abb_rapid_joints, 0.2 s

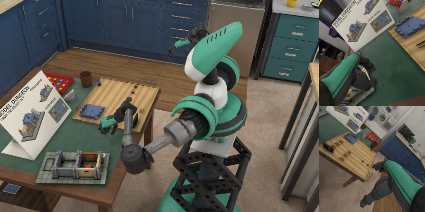R joints 15 55 43 139 82 -113 18, 336 -341 315, 1 0 -100, 98 20 1, 96, tips 15 -12 123, 21 106 124, 4 106 125, -13 107 122, -28 104 102. L joints 70 60 -73 124 35 -84 81, 497 203 105, 3 2 -100, -96 -29 -4, 21, tips 15 -29 124, 23 -65 125, 6 -65 126, -10 -40 66, -21 -40 59. Torso joints 219. Base. Camera -203 1206 1255, 30 -72 -62, -91 -42 4
T_ROB_R: MoveAbsJ [15.2,55.0,43.3,139.4,81.5,-113.5,18.0], vmax, fine, tool0;
T_ROB_R: g_MoveTo 96.0;
T_ROB_R: Set_thumb [15.0,-12.1,123.0];
T_ROB_R: Set_index [21.1,105.7,124.2];
T_ROB_R: Set_middle [4.0,106.3,125.3];
T_ROB_R: Set_ring [-12.5,106.7,121.6];
T_ROB_R: Set_little [-28.1,104.4,102.2];
T_ROB_L: MoveAbsJ [70.1,59.9,-73.4,124.3,34.8,-84.3,80.8], vmax, fine, tool0;
T_ROB_L: g_MoveTo 20.7;
T_ROB_L: Set_thumb [14.8,-29.2,124.4];
T_ROB_L: Set_index [23.3,-65.0,125.0];
T_ROB_L: Set_middle [6.4,-64.9,125.6];
T_ROB_L: Set_ring [-9.8,-40.1,65.9];
T_ROB_L: Set_little [-21.5,-39.5,59.0];
Set_torso [219.2];
Set_base [0.0,0.0,0.0];

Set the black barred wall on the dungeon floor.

T_ROB_R: Set_thumb [14.9,-12.0,123.1];
T_ROB_R: Set_index [21.1,105.6,124.3];
T_ROB_L: MoveAbsJ [70.8,51.3,-75.3,124.3,33.1,-90.3,83.7], vmax, fine, tool0;
T_ROB_L: g_MoveTo 20.9;
T_ROB_L: Set_thumb [15.0,-29.6,124.6];
T_ROB_L: Set_middle [6.3,-64.9,125.6];
T_ROB_L: Set_ring [-9.8,-40.8,65.3];
T_ROB_L: Set_little [-21.6,-39.7,58.5];
Set_base [-0.1,0.0,0.0];
